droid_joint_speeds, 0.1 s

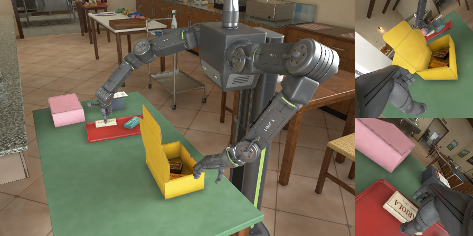R joints 74 32 -121 54 67 -71 131, 562 -393 42, -1 0 -100, -3 -100 0, 60, tips 13 3 105, 18 75 105, 4 75 105, -10 75 102, -23 75 92. L joints 7 110 -71 124 52 20 8, 276 369 152, 13 -11 -99, -75 64 -17, 52, tips 13 -7 105, 18 -72 105, 3 -72 105, -10 -73 102, -23 -75 92. Torso joints 813. Base. Camera 611 1112 796, -26 -85 -46, -96 29 0

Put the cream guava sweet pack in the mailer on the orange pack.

[-0.10, -0.07, 0.04, -0.18, 0.00, 0.06, -0.06, 0.26, 0.000, 0.000, 0.000, 0.000, 0.000, 0.000, 0.000, 0.000, 0.000, 0.000, 0.000, 0.000, 0.000, 0.000, 0.000, 0.00, 0.00, 0.00, 0.00, 0.00, 0.00, 0.00, 0.35, 0.000, 0.000, 0.000, 0.000, 0.000, 0.000, 0.000, 0.000, 0.000, 0.000, 0.000, 0.000, 0.000, 0.000, 0.000, 0.000, 0.000, 0.000, 0.00]
